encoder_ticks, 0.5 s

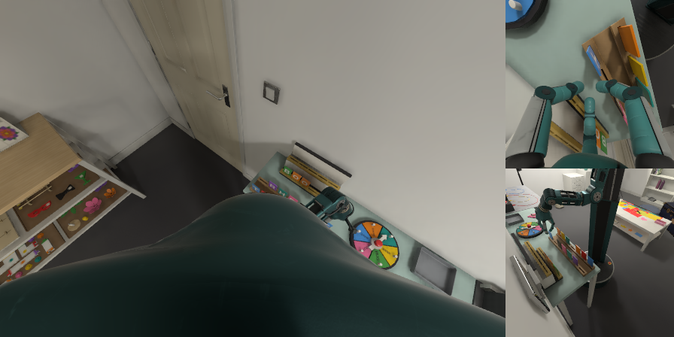R joints 49 6 95 -28 -69 -131, 305 -330 924, 5 -3 -100, 7 100 -3, 23, tips 0 -20 152, 17 10 152, -17 10 153. Torso joints 842. Base. Camera 93 5 1717, 46 4 -89, 9 -100 0
2607,2114,3124,1730,1261,553,23,0,-20,152,17,10,152,-17,10,153,842,0,0,2048

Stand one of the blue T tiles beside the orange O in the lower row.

2667,2097,3136,1758,1293,498,23,0,-20,152,17,10,152,-17,9,152,842,0,0,2048
